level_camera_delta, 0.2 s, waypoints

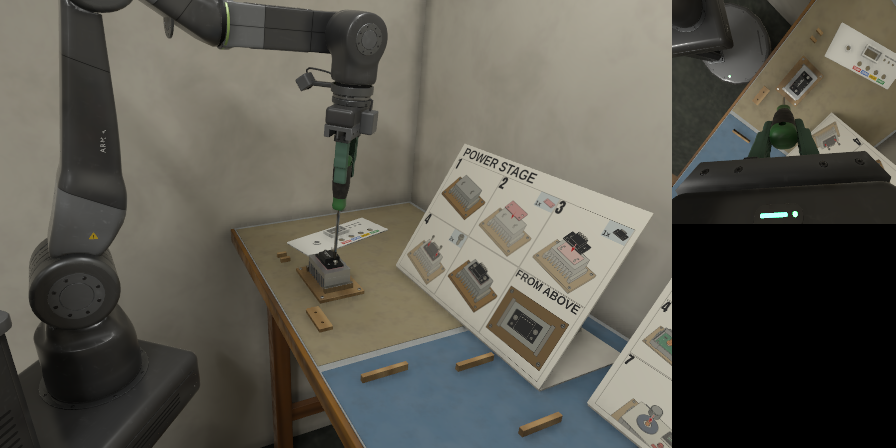R 18 259 819, -7 100 2, 34 0 94, 31. Camera 518, 0 40 92, 100 -1 0

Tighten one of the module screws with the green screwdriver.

R490495533500460496491
